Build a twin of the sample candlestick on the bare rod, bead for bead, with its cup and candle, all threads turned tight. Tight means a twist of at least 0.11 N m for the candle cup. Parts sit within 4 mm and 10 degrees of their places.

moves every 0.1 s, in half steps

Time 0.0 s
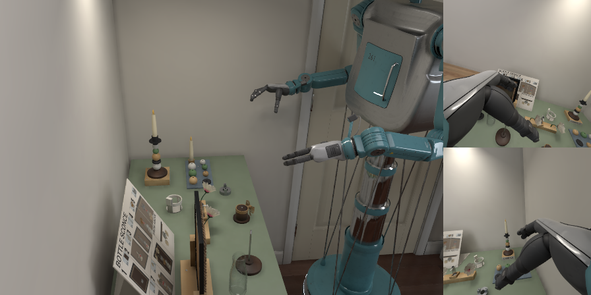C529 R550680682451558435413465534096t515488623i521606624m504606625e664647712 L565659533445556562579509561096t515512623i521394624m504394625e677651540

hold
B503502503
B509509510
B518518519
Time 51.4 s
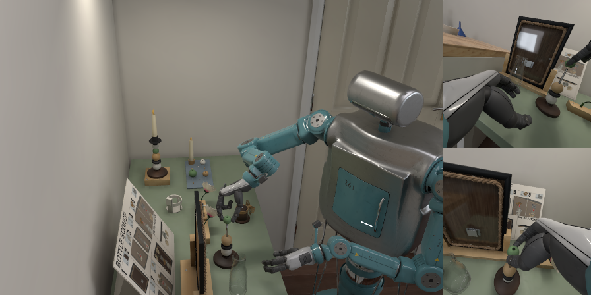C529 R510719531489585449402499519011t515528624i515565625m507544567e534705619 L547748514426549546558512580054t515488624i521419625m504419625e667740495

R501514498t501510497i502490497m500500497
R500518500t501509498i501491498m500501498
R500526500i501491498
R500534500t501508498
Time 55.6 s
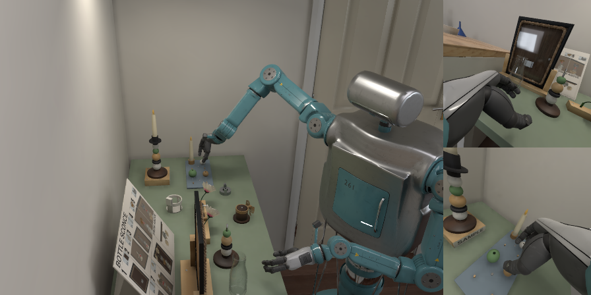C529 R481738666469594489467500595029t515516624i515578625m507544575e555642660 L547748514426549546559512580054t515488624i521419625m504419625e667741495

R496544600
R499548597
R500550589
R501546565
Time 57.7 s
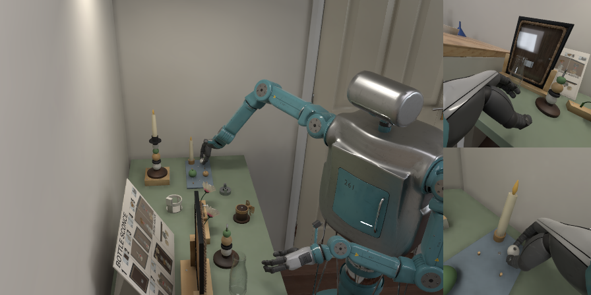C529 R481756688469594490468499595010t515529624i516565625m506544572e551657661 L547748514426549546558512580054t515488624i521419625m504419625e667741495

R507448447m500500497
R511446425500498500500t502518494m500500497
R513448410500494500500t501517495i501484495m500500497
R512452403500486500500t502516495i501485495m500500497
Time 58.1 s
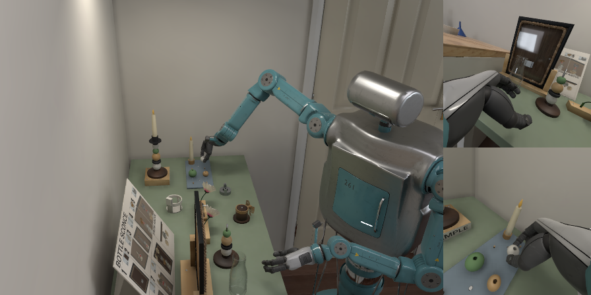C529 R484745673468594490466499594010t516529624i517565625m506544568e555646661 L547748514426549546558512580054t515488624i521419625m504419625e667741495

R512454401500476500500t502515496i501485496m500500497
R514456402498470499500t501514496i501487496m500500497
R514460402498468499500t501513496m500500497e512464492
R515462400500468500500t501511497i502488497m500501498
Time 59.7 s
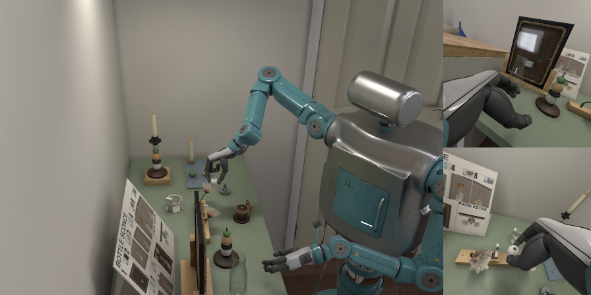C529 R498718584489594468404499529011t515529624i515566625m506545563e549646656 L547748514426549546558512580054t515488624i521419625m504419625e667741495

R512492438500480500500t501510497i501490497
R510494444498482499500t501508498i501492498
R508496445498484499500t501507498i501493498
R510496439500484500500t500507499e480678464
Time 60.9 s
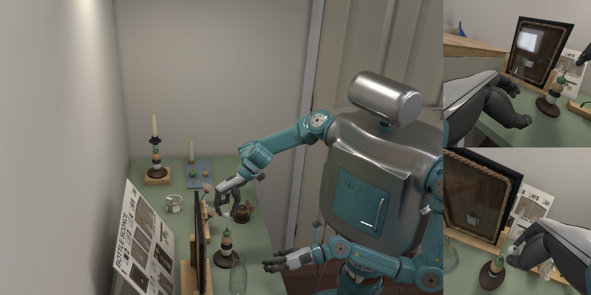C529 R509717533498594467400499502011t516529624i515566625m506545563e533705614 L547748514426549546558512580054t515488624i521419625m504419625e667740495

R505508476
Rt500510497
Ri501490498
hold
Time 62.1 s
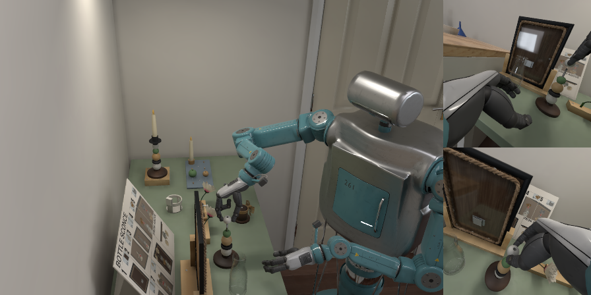C529 R510719530498594467400499501012t515528624i515566625m506545563e527690617 L547748514426549546558512580054t515488624i521419625m504419625e667740495

Re485438511
Rt500509498i501491498e486442507
Rt500510498i501489497e489444506
R500500500e491442501
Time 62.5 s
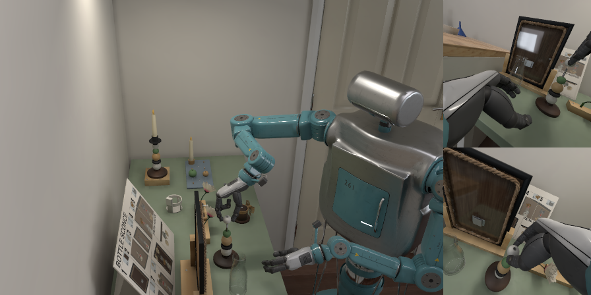C529 R510719530498594467400499501011t515529624i515566625m506545563e524677618 L547749514426549546558512580054t515488624i521419625m504419625e667741495

Rt501509498i501491498e494442500
Rt501508498i501492498e495442496
Rt501507498i501493498e497442497
Rt501506499e499442491
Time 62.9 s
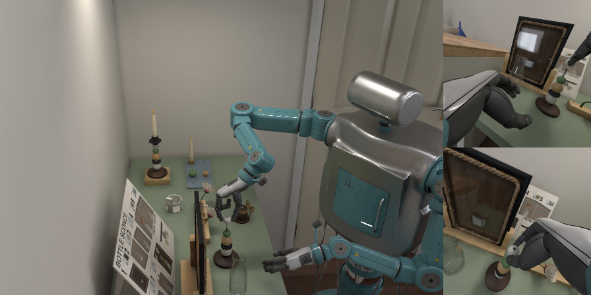C529 R510719530498594466400499501012t515528624i515566625m506545563e523665618 L547748514426549546558512580054t515488624i521419625m504419625e667741495

R500500500500500500500i501494499e502440486
Rt500507498i501493498e503440488
Rt500508498e504440484
Rt500507498e509436478
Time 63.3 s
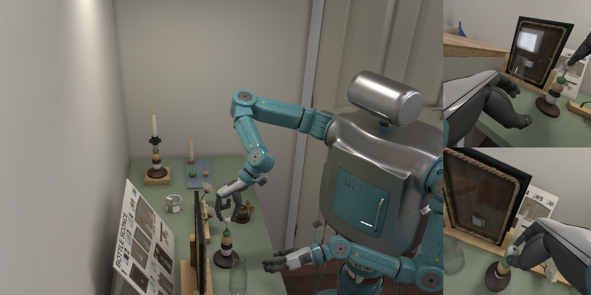C529 R510719530498594466400499501012t515528624i515566625m506545563e523652615 L547748514426549546558512580054t515488624i521419625m504419625e667740495

Rt500508498i501492498e512430475
Rt500510498i501490498e517428470
Rt501511497e521430465
Re524432462
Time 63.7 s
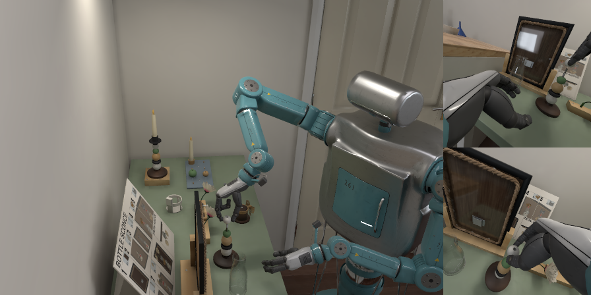C529 R510719530499594466400499501011t515529624i515566625m506545563e527637608 L547748514426549546558512580054t515488624i521419625m504419625e667741495

R499498502t501508498i502491498
Rt500506499i501493498
Rt500505499
Ri500494499
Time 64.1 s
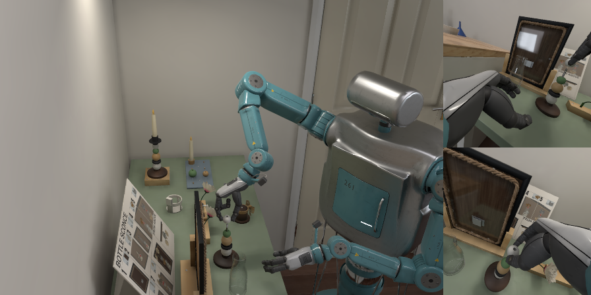C529 R510718530498594466400499501012t515528624i515566625m506545563e529632605 L547748514426549546558512580054t515488624i521419625m504419625e667741495

Ri501495499m500500501
R503502499
R503506499t500505499i501495499m500500502
R505512498t500504499m500500502
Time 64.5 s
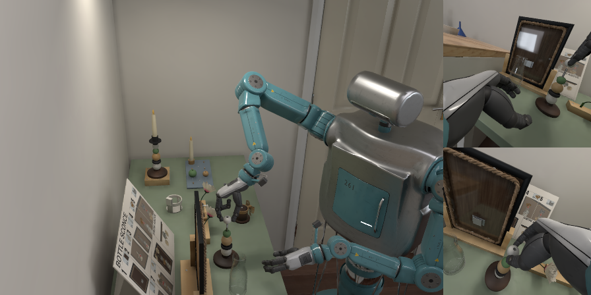C529 R510719530499594466400499501012t515528624i516566625m506545564e529633605 L547748514426549546558512580054t515488624i521419625m504419625e667741495

R503516499i500496499m500500502e491522496
R500520500m500500502e488528504
R500528500e484536507
R500532500t500505499i501494499e484546502
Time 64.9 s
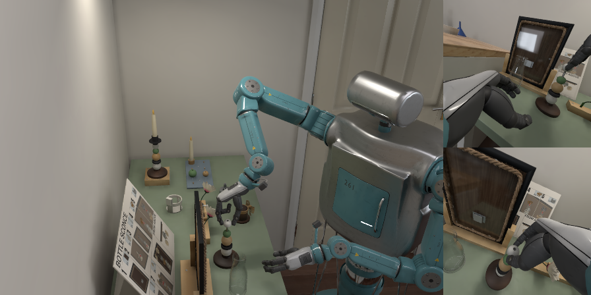C529 R510724530499594467400499501012t515528624i515567625m506544566e526638605 L547748514426549546558512580054t515488624i521419625m504419625e667741495

R500528500t500506499i501493499e487536505
R500520500i501493498m500500499e492524503
R500510500e496516498
Rt500505499i500495499
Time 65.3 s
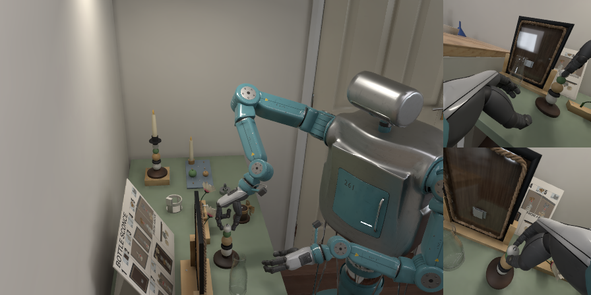C529 R510728530498594467400499501012t515528624i515566625m506544566e524644606 L547749514426549546558512580054t515488624i521419625m504419625e667740495

hold
Rt501507499i501494499
Rt501504499i501495499
Rt500501500i500499500
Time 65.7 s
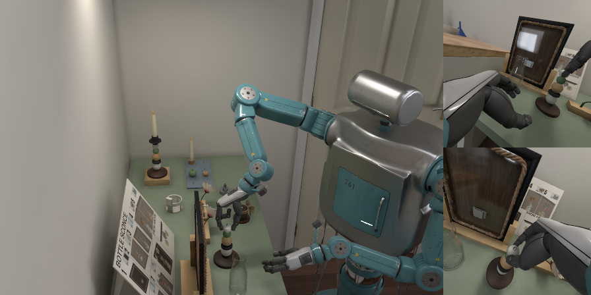C529 R510728530498594466400499501012t515528624i515566626m506544565e524644606 L547748514426549546558512580054t515488624i521419625m504419625e667740495

R500500500500498500500t500499500i500501500e497510512
R500500500t500498500i500502500e497516514
R501492503t500497500i500502500e498514514
R501472509t500497500i500503500e502508527
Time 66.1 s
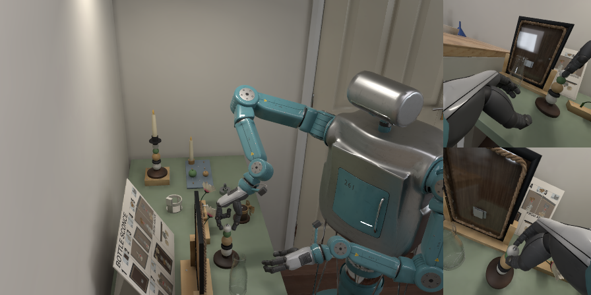C529 R510727530499594467400499501015t515526625i515568626m506544565e524647608 L547748514426549546558512580054t515488624i521419625m504419625e667741495

R502458512t500493500i500506500m500500502e504504538
R500458511t500488500i500511500m500499505e504506538
R499470508t500486500i500513500m500500506e502510531
R498484504m500500506
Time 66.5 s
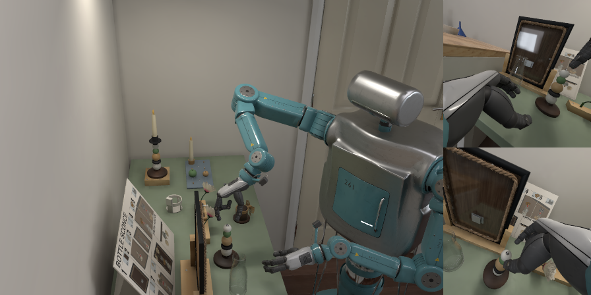C529 R511719533499594466400499501031t515515625i515579626m506543570e524648616 L547749514426549546558512580054t515488624i521419625m504419625e667740495

Rm500500504
hold
Rm500500501
Rt500499500i500501500
Rt500496500i501505500m500500507
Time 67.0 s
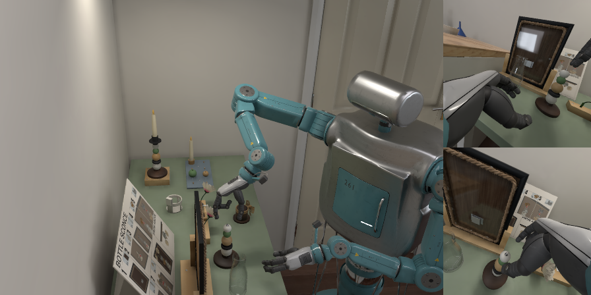C529 R510719533499594466400499501039t515509625i515584626m506544574e525648616 L547748514426549546558512580054t515488624i521419625m504419625e667740495

Rt500489501i504511501m499506526
Rt500483499i506518499m499531545
Rt500483498i506516498m501555542
Ri504507499m502551524
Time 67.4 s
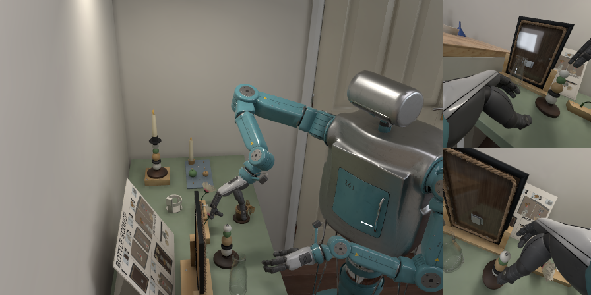C529 R510719533499594466400499501086t515492624i522603625m506582624e525648616 L547748514426549546558512580054t515488624i521419625m504419625e667740495

Rt500494499i503504499m500531506
Rm500516500
hold
R503496493t500508502i500494501m500496500
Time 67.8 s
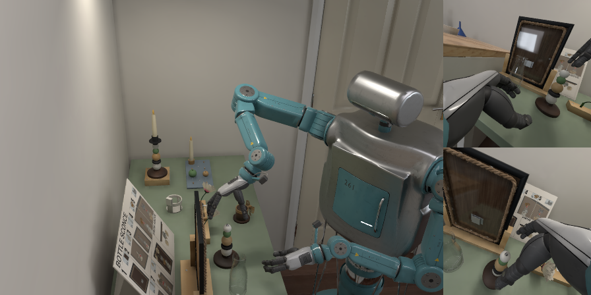C529 R511719533499594466400499501096t515488623i524605624m506605626e525648616 L547748514426549546558512580054t515488624i521419625m504419625e667740495

R508484464t500513501i500488501m500489500e493502469
R512476434t500515501i500485501m500489500e492498436
R516478409t500511500i500488500m500489500
R519482395t500511500i500489500m500488500
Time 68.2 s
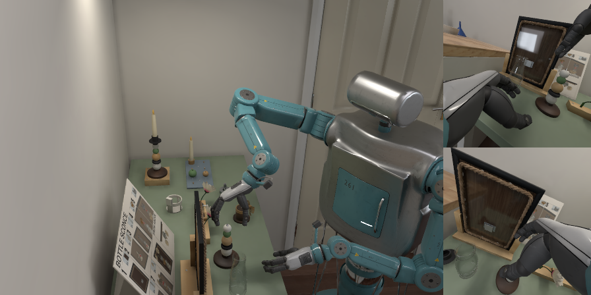C529 R513714517499594467400499501070t515504625i524588626m506591626e523647604 L547748514426549546558512580054t515488624i521419625m504419625e667741495

R519490391t500512500i500489500m500488500
R519500391502498501500t500511500i500490500m500488500e516500388
R517512390509496499500t500503500i500499500m500499500e525504387
R514522391515492500500t501510499i500495500m500495499e534512384
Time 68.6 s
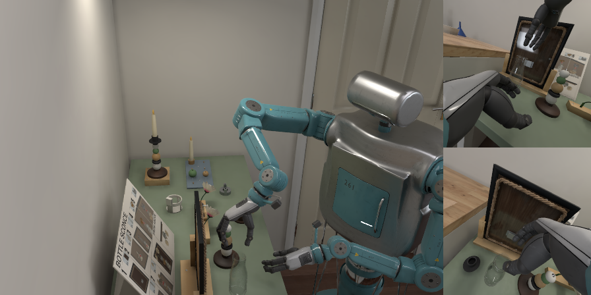C529 R517715494500596472400500499050t515515625i524579626m506580626e526647579 L547748514426549546558512580054t515488624i521419625m504419625e667741495

R513540399519490501500t500502500i500498500m500497500e542526387
R511558409521490502500t500503499i500496499m500496499
R509578426521490502500t500511498i499493499m500492499
R506594444521488502500t500499500i500501500m500499500
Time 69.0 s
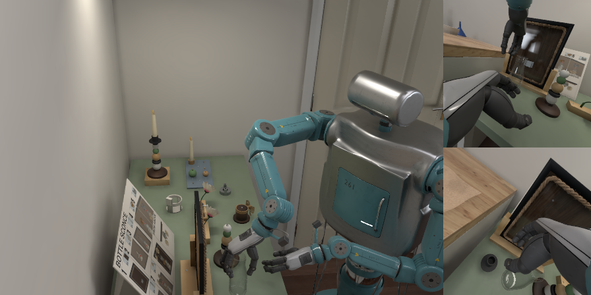C529 R520729476501599487400500491035t516523623i523573625m506573625e536656556 L547748514426549546558512580054t515488624i521419625m504419625e667740495

R501602461521488502500i500502501
R498598478518490503500
R497578490512494503500i500501500m500502500e529572477
R499554497507496503500e516558492
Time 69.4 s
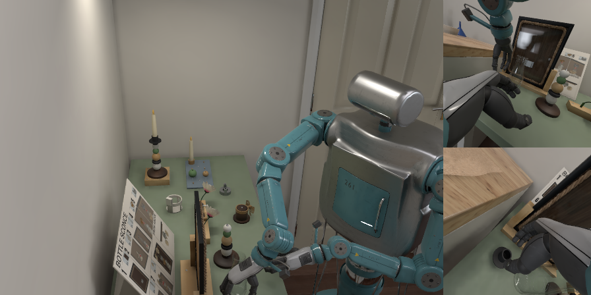C529 R520748472501600499401501485043t515518624i524576626m506576625e546673546 L547748514426549546558512580054t515488624i521419625m504419625e667740495

R497528501
hold
hold
hold
R500516500
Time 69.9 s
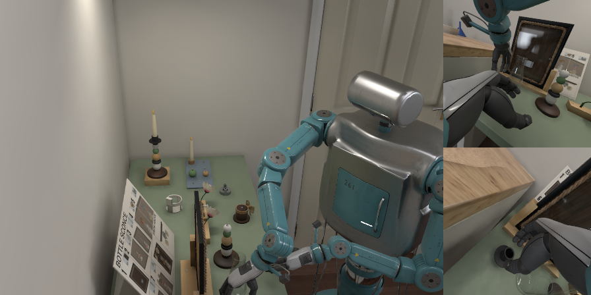C529 R520750472500600500401500484044t515518624i524576625m506577625e546677545 L547748514426549546558512580054t515488624i521419625m504419625e667741495

R502530501e508532501
R502534501e507538503
R499526502e506528500
R500514500
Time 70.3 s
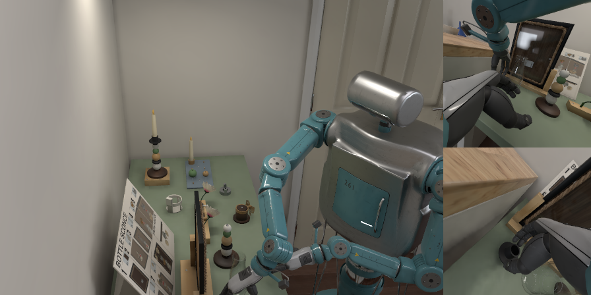C529 R520756472500600500401500484044t515518624i524576625m506577625e548683545 L547749514426549546558512580054t515488624i521419625m504419625e667741495

R501504498
hold
hold
Rt500503500i500497500m500498500
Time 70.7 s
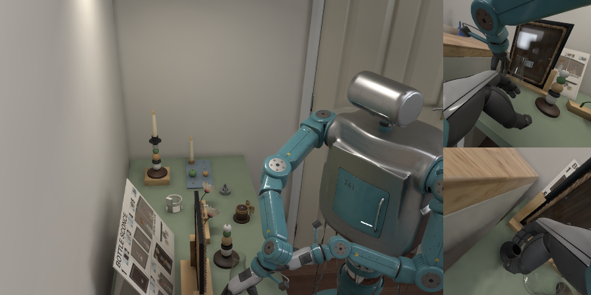C529 R520757472500600500401500484043t515518624i524576625m506577625e548683545 L547748514426549546558512580054t515488624i521419625m504419625e667740495

Rt500508500i500492500m500492500
Rt500505500i500494500m500494500
Rt500508499i500497499m500497499
Rt499500500i500498500m500499500
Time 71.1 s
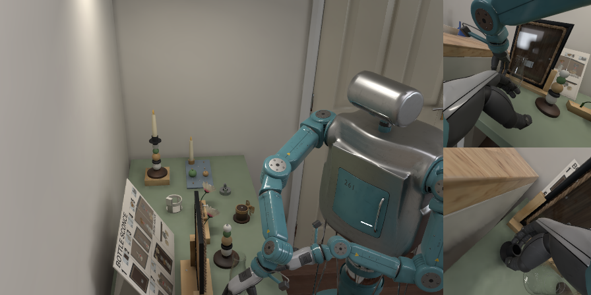C529 R520756472500600500401500484031t515524624i524570625m506570625e548683545 L547748514426549546558512580054t515488624i521419625m504419625e667740495

Rt500503500i500496500m500496500
Rt500502501
Rt500503500i500496500m500496500
Rt500507498i500496499m500497499
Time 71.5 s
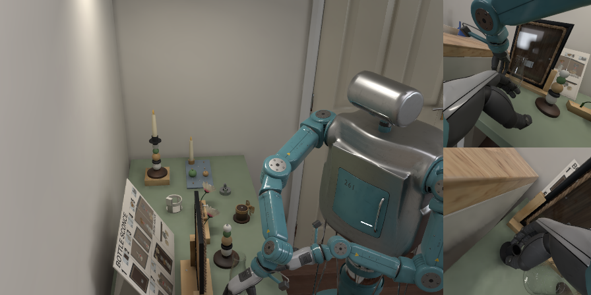C529 R520756472500600500401500484025t515527625i524566625m506567625e548683545 L547748514426549546558512580054t515488624i521419625m504419625e667740495

Rt501516496i499493498m500494498
R500498500t502519494i499491497m500492497
R500490500t502516495i499492498
R500478500500498500500t502516495i499491498m499491497
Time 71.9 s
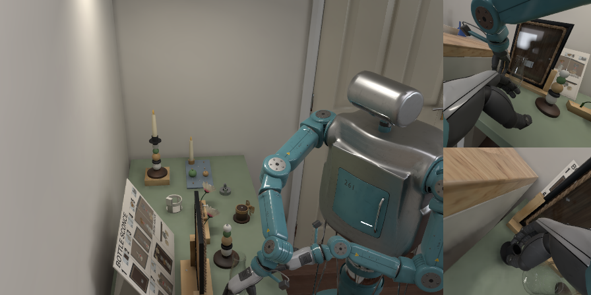C529 R520755472500600500401500484021t515529624i524565625m507566625e548683545 L547748514426549546558512580054t515488624i521419625m504419625e667740495

R498454499500486500500t502514496m499492497e472484521
R497428497500472500500i499492498
R495410491500458500500t501512497m500493498
R492400488501450498500t501511497i499493498m500494498
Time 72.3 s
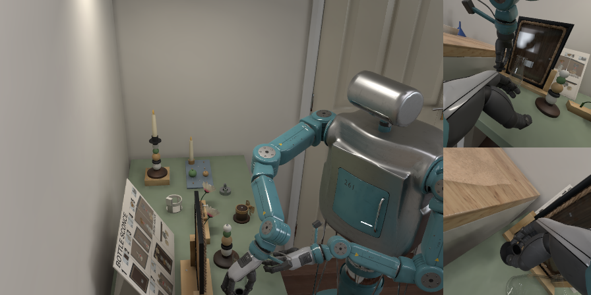C529 R519739471500600500408500461021t515529624i524565625m506566625e540676551 L547748514426549546559512580054t515488624i521419625m504419625e667740495

R487396488501448498500t501510497i499494498
R487402490500452500500t501509498m500495499e471446534 Le496498488
R492440494500470500500i499495499m500496499e483464519 Le491492464
R496478498i499496499 Le483486441
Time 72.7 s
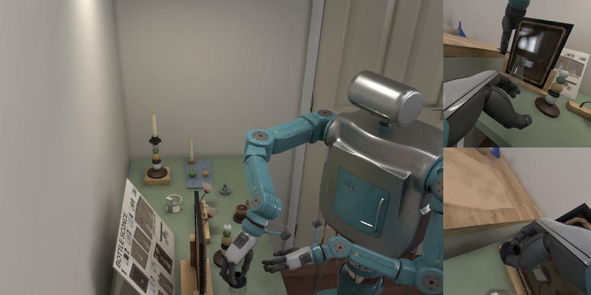C529 R517723469500600500422500437022t515528624i524565625m506566625e534666558 L547748514426549546558512580054t515488624i521419625m504419625e666740492

Le478480433
Rt501509498 Le474476431
R500502500t501508498 Le471472434
L500500500e467468437
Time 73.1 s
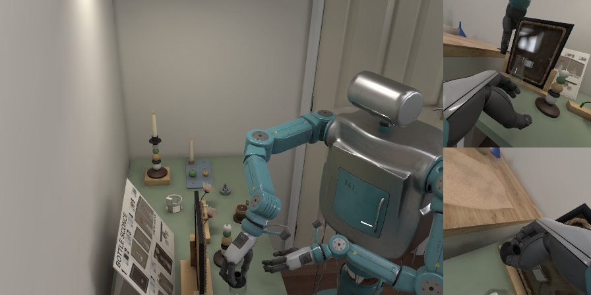C529 R517723469500600500422500437022t515528624i524565625m506566625e534666558 L547748514426549546558512580054t515488624i521419625m504419625e661735477

Ri499496499 Le464462440
L500500500501502498500e461460443
R497484503500492500500 L490500503e456464460
R488446513500472500500 L462500513e446480495
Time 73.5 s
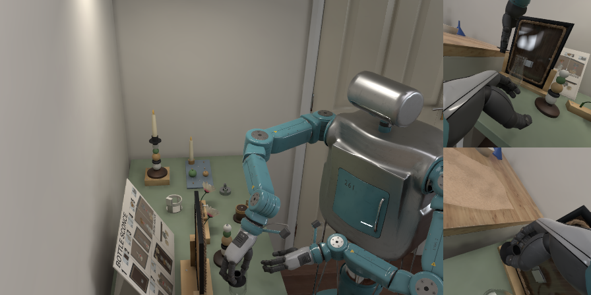C529 R517720469500600500425500433022t515528624i524565625m506566625e534665558 L545748514427549547559512580054t515488624i521419625m504419625e653727466

R479420530498454499500 L436500524500500500500e438492524
R476424557498448499500 L427498531e435494538
R478444580500448500500 L424498532497496497500e431492547
R485468595500448500500 L424504532493488491500e423490561
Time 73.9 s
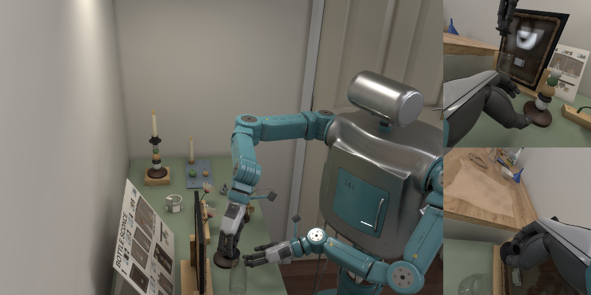C529 R512706483499600499456499410022t515528624i524565625m506566625e526659575 L530749521426551544557512581054t515488624i521419625m504419625e638725474

R488488603501446498500 L427512537491482485500e414478568
R491502607501446498500 L428518538491478485500e407462574
R494510605501448498500 L432520533491480485500e420460584
R495518606503448499500 L443524528492484488500e441468586
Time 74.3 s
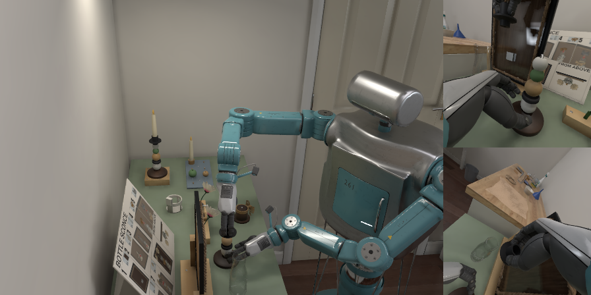C529 R510706505500600499493499400022t515528624i524565625m506566625e521663598 L514753528427561530546512588054t515488624i521419625m504419625e620719490

R498524605503448499500 L459526522495490491500
R500530601501448498500 L481526509
R501532591501454498500 L497524501501498498500
R501530572503468499500 L503524497
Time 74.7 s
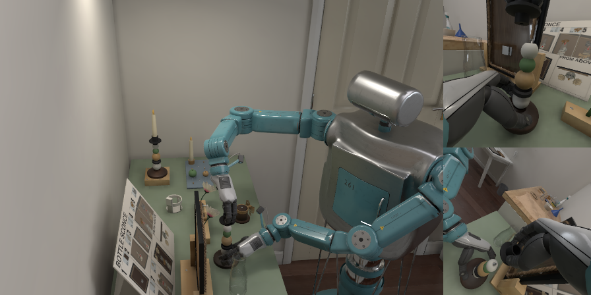C529 R510712526500600499528499404022t515528624i524565625m506566625e522668615 L511758530427563527544512589054t516487624i521419625m505418625e615716500

R500524548503484499500 L503522497
R499514523501494498500 L503520497t498501500m499501501
Lm498501501
Lt496502500
Lt495502500
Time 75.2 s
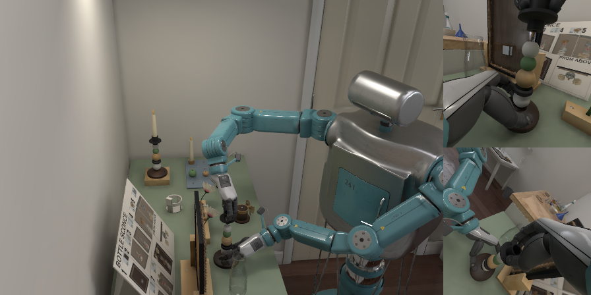C529 R510714530500600499532499405022t515528624i524565625m506566625e523670619 L511758530427563527544513589053t518487624i521419625m506418625e616717500

Lt494502500m497502501
hold
R496502498 Lt493502500
Lm496502501
Lt492502500
hold
Lt492503500
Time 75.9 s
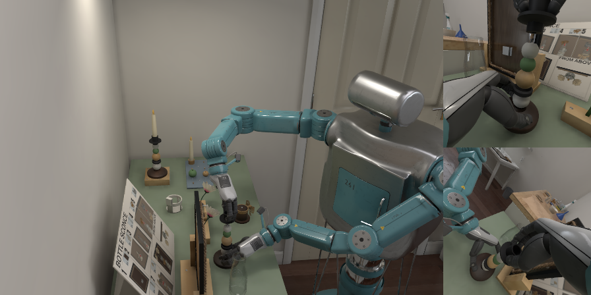C529 R510715530500600500532499405022t515528624i524565625m506566625e523670619 L511758530427563527544513589053t517487624i521419625m505418625e616716500

Lm497503501
Re499484502 Lt492503500
Re499470502 Lt491503500m497503501
Re500466500
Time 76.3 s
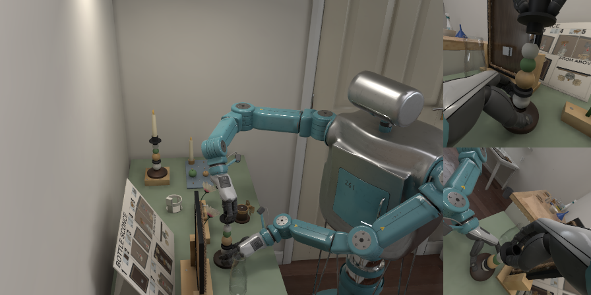C529 R510715530500600500532500405022t515528624i524565625m506566625e523667619 L511757530427562527543513589053t516487625i521419625m504419626e616717500

Re501462498
Re501464498 Lt491503499m497502500
Re502464496
Re500470494
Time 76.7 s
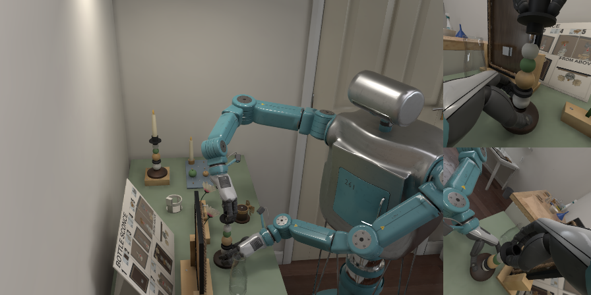C529 R510714530500600500532500405022t515528624i524565625m506566625e523659618 L511757530427562527543513589054t516487625i521419625m504419625e616716501

Re502474496
R497502501
Lt491504499
hold
hold
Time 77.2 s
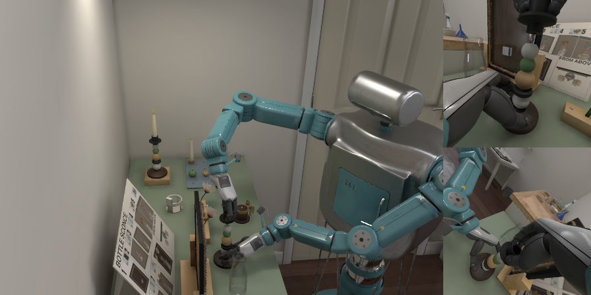C529 R510715530500600499532499405022t515528624i524565625m506566625e523656618 L510757530427562527543513589054t516487624i521419625m504419625e616716500

R498506499497500501500 Lt490504499
R500512500497500503500 Lm498502500
R499512502
R497510501
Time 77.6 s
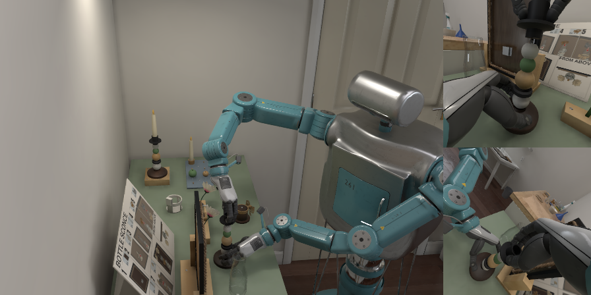C529 R510716530499600498532499405022t515528624i524565625m506566625e524657619 L510757530427562527543513589054t516487624i521419625m504418625e616716500

R498508499
R498508499
R498506499500508500500
R497504501500518500500
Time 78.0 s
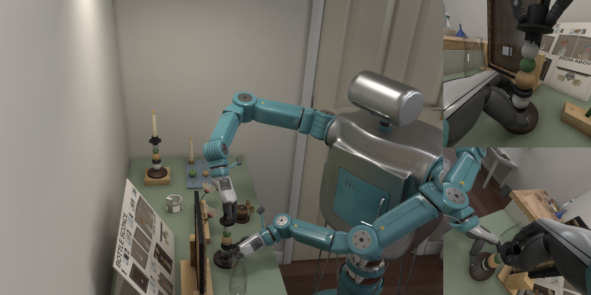C529 R510717530498600498528498404022t515528624i524565625m506566625e524657619 L510757530427562527544513589054t516488624i521419625m504418625e616716500

R497504501500534500500
R497504501500548500500e508474518
R497504501500558500500i499495499m500495498 Lt489504499m499503501
R498504499501564498500
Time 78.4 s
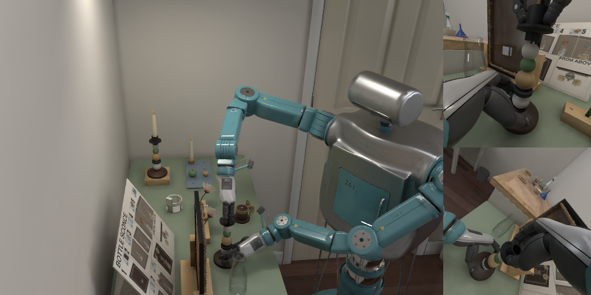C529 R510717530498600499492498400022t515528624i524565625m506566625e525652622 L511757530427562527543513589054t516488624i521419625m504419625e616717500

R500504500501566498500e501496507
R500504500500570500500e498522506 Le501502503
R498504499500576500500e492538493 Lm498502500
R498504499500584500500
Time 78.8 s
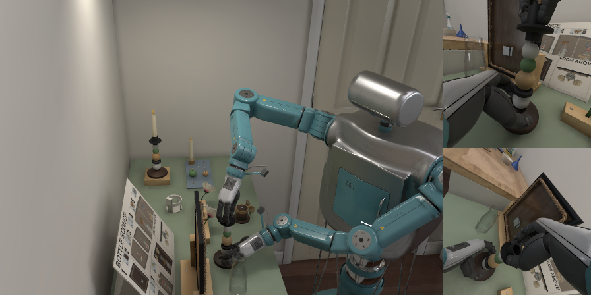C529 R510718530498600500442499418022t515528624i524565625m506566625e525655623 L511757530427562527543512589054t516488624i521419625m504419625e615717500

R498504499500594500500
R498504499500602500500
R496504498500606500500
R496504498500606500500e493494396
